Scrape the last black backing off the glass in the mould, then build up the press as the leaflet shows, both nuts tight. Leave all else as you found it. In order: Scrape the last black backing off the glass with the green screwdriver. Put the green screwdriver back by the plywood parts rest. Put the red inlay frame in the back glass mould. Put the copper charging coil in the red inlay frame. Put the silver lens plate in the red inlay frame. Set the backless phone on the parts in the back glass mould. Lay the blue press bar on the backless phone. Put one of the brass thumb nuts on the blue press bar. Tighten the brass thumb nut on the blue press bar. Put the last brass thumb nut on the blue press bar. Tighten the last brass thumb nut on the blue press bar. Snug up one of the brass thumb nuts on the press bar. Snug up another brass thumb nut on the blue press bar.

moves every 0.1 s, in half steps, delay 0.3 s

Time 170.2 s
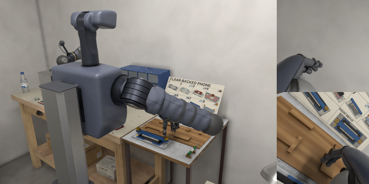C519 R538663543500600500562500579071t519508625i524593626m507593625r490540566l479539559e568607456 L425544616597483515518514403096t515512623i521394624m504394625r487393622l472396602e407632570

Rt496496499i500499500m500498500
R500488500500498500500t497506499i500491500m500490500
R500474506500494500500t497509499i500489500m500488500
R500476504500484500500t499510500i500489500m500488500
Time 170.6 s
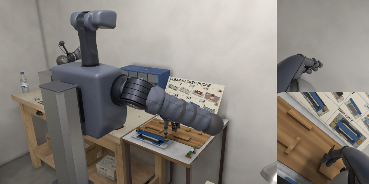C519 R538663543500600500562500579073t518505625i524593626m507593625r490540566l479539559e568607456 L424544617597483515518513402096t515512623i521394624m504394625r487393622l472396602e407632570

R496490496500474500500t500510500i500489500m500489500
R494500490500468500500t500502500i500499500m500499500
R494500488500464500500t500498500i500499500m500499500
R493500486500464502500t500503500i500496500m500497500
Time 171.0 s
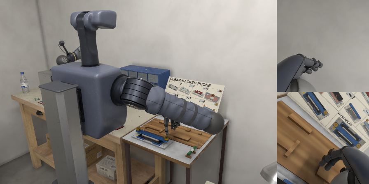C519 R538659544501600500555500583051t515514624i524581626m506580625r490540566l479539559e570604455 L424544616597483515518514403096t515512623i521394624m504394625r487393622l472396602e408632570

R493500486500466502500t500504500
R494500488500466500500
R494500488500466500500t500505499i500497499m500497499e511474480
R494500488500466500500t500499500i500499500m500499500e509474486
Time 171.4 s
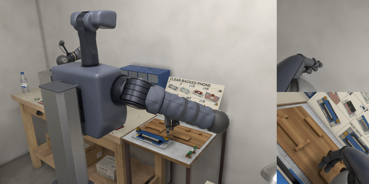C519 R537659541500600500531500595043t515517624i524576626m506575625r490540566l479539559e572600448 L424544616597483515518514403096t515512623i521394624m504394625r487393622l472396602e408632570

R494500488500466500500t500500501e507476486
R493500486500464502500t500499500i500501500
R495500486500464502500
R496500488500466500500
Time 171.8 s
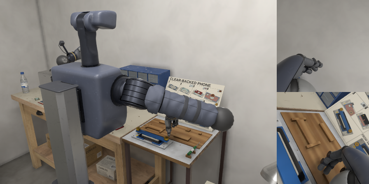C519 R535659539501600500505500600037t515520624i524573625m506573625r490540566l479539559e574595445 L424544616597483515518514403096t515512623i521394624m504394625r487393622l472396602e407632570

R494500488500466500500
R494500488500464500500
R494500488500464500500
R494500488498466500500
